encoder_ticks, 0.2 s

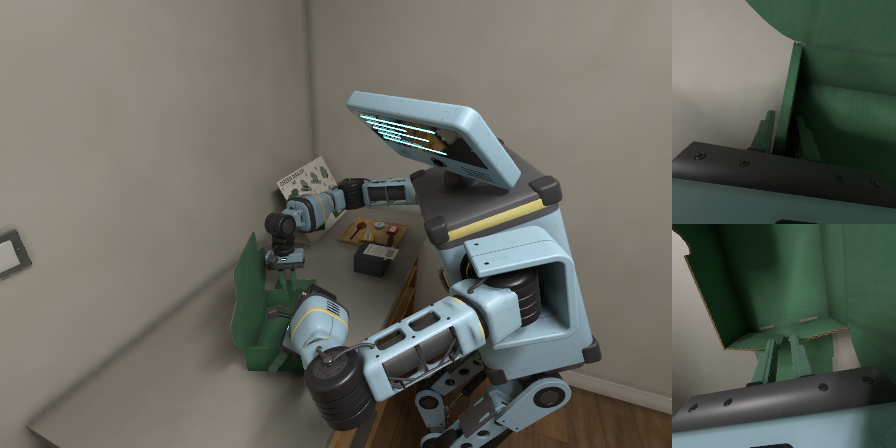R joints 102 27 -83 82 87 -86 -40, 545 -118 77, -8 12 -99, 100 7 -7, 19. L joints 97 30 -97 108 36 -87 85, 533 140 28, 55 19 -82, 6 -98 -19, 26. Torso joints 422. Base. Camera 304 798 754, 9 -89 -44, -100 -9 -2
3212,2354,1098,2979,3035,1066,1598,19,3156,2391,941,3276,2456,1058,3011,26,422,0,0,2048

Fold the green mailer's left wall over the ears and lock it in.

3204,2347,1092,2963,3032,1070,1591,21,3143,2377,920,3252,2426,1060,3020,31,421,0,0,2048
